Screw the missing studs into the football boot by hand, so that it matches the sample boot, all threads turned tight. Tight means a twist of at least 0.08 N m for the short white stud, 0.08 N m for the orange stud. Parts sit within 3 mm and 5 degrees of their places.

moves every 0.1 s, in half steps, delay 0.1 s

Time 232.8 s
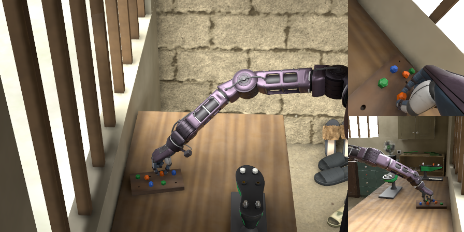C536 R478850651500600500401500487004t513526604i513551605m506536562r491534555l482533550e555775680

R504474499r500500498l501501498
R512464495t502521492i503479491m500500497r500500498l501501498
R519456490500496500500m500500497r500500498
R531450481500480500500r500500498l500500498e508460535
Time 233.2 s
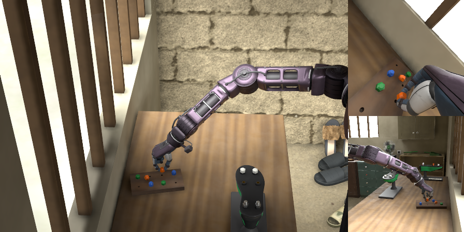C536 R479842650500600500401500486003t512528604i515550605m506536558r491534552l483533547e555769684

R543450473500460500500t504521492m500500497r500500498l500500498
R551454467500442500500
R554456463500430500500m500500497r500500498l500500498
R554456463500426500500
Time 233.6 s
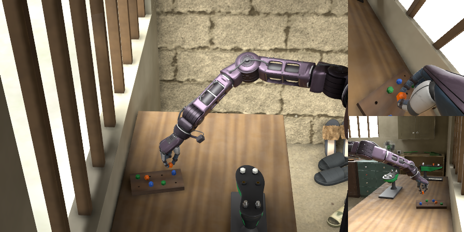C536 R489833643500600500413500450002t511528604i516550605m506536555r492534550l482533545e558764693

R554458461500426498500t507521491m500501498r500501498l500501498
R554458461499426498500
R554458461498426500500
R556458462498424500500
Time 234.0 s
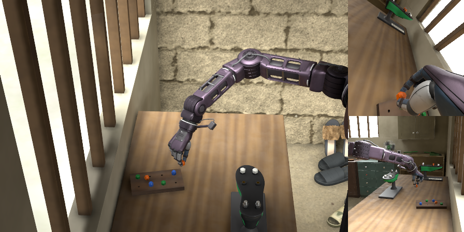C536 R499824636500600500451500413003t513528604i516550606m506537553r492535548l482534543e560764697

R556460462500424500500t505520492i501479490r500501499l500501500e491494486
R556460462500426500500
R555462459500426498500
R557464460500426498500i504480491
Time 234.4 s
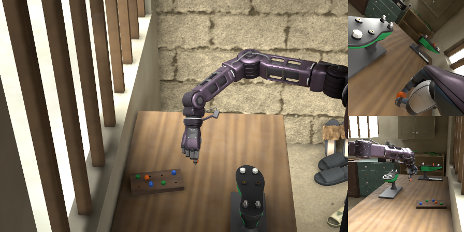C536 R511816628500600500503500400003t517528604i513550605m506537553r492536547l482535543e558763693

R557466460499426498500
R559468460499426498500t499521492
R561470459500426498500
R562474457500426500500
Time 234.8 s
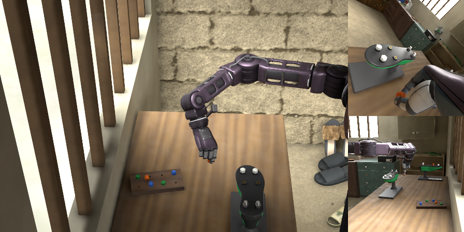C536 R523809620501600500555500416003t517528604i513550605m506537553r492536547l482535543e555762683

R562480455500428500500e490424430
R564486455500428500500e498394413
R562490457500428500500t498521492e510394396
R563496459500432500500e520410388
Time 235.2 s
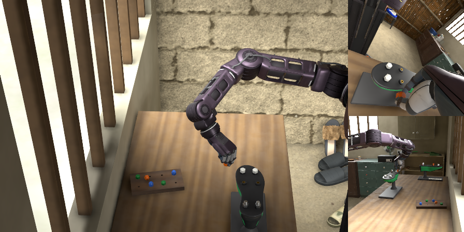C536 R536806610501600500590499457003t517528604i513550605m506537553r492536547l482535543e554744665

R562502463501440502500e524438409
R551510469502462500500e512480447
R536518478500486498500e498510481
R521522489e494520501
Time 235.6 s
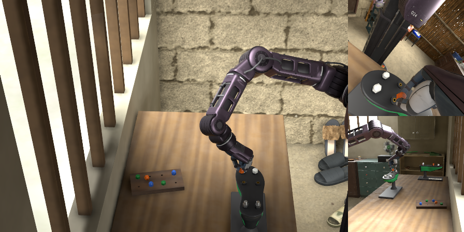C536 R546808603500600501599500485003t514527604i513550605m506537553r492536547l482535543e557737652

R512518495e493520504
R505510497
hold
hold
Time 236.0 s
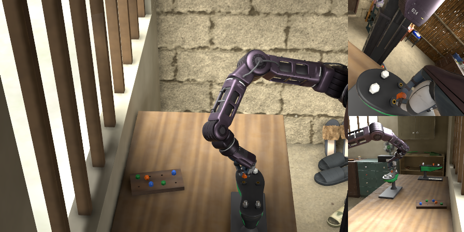C536 R547811603501600500599500485003t514527604i513550605m506537553r492536547l482535543e556740653

hold
hold
hold
R504500501
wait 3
R500508498
R501516496
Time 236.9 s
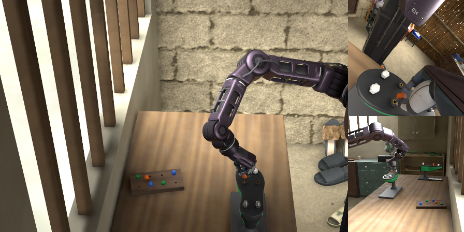C536 R547811603501600500599500484003t514527604i513550605m506537553r492536547l482535543e556740653

R501518496e493522503
R502514499e492522506
R502510500t500521492e494516507
R502508499e497512505
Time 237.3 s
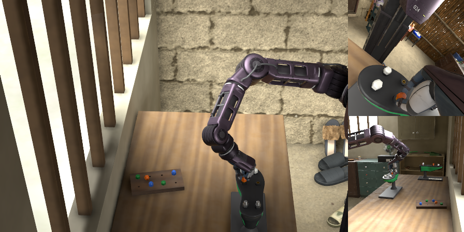C536 R547815602501600500599499484003t514527604i513550605m506537553r492536547l482535543e555744653

R502506499e496514507
R504506499
hold
hold
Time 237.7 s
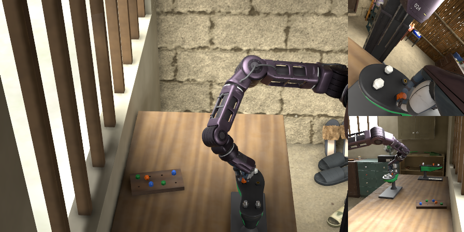C536 R547816602500600500599500484004t513527604i513549605m506537553r492536547l482535543e554746654

R502504499500522500500e496510526
R502504499500550500500e493518558
R502504500500580500500e493530591
R502504499500604500500e500538613
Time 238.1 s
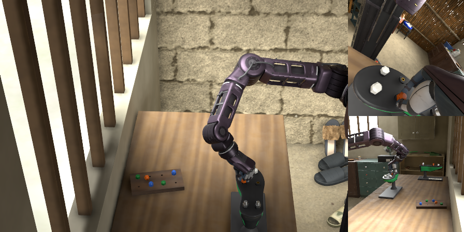C536 R547816602500600501588500453003t512527604i513549605m506537553r492536547l482535543e553749665

R502504499500616500500e509530611
R500502498498614500500
R500502498498598500500t505522491
R502502499498580500500e517446523
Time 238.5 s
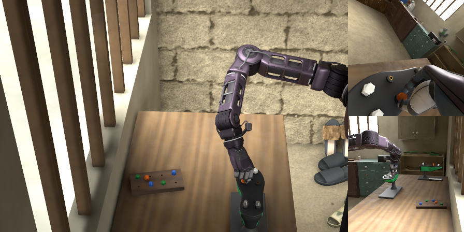C536 R547816602500600500536500407003t510527604i514550605m506537553r492536547l482535543e555751681

R500504498500574500500
R502502499500564500500e516430477
R504502501500552500500e510464492
R504504501499546498500t506522491e500508508
